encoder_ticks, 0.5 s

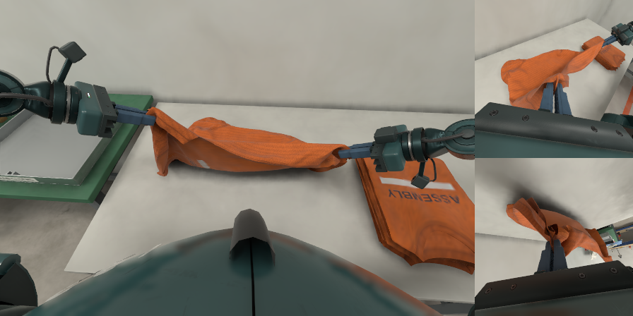R joints 104 79 -124 113 -58 29 -50, 458 -256 1003, 41 64 -65, -84 54 0, 3. L joints 113 85 -114 127 -71 35 -22, 434 216 1112, 48 -66 -58, -81 -59 0, 5. Torso joints 457. Base. Head 3 50. Camera 106 4 1381, 64 3 -77, 5 -100 0
3237,2943,635,3330,1393,2378,1482,3,3334,3013,749,3489,1236,2445,1798,5,457,0,0,2048,2083,2616

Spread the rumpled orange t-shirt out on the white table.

3187,3000,630,3374,1395,2400,1382,0,3266,3102,723,3548,1292,2458,1608,0,457,0,0,2048,2083,2614
